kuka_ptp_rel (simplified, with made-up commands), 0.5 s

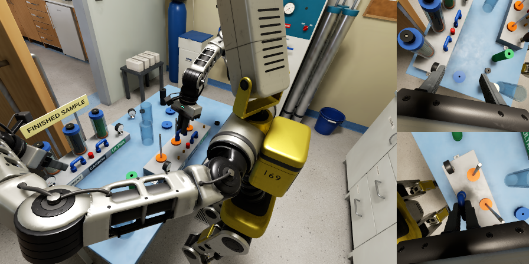R joints 115 31 -100 130 -75 66 18, 293 -28 191, 5 23 -97, 98 -19 0, 11. L joints 119 58 -122 71 -47 80 -73, 511 341 224, 8 -46 -88, -98 -17 0, 72. Torso joints 439. Base. Camera -17 498 717, 31 -69 -66, -88 -47 8

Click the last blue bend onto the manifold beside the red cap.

R: PTP_REL {A1 -10.12, A2 -2.19, A3 -9.65, A4 -0.48, A5 -14.12, A6 -7.40, A7 -8.77}
R: GRIP(0.0)
L: PTP_REL {A1 -0.02, A2 0.07, A3 -0.01, A4 0.07, A5 -0.02, A6 -0.05, A7 -0.02}
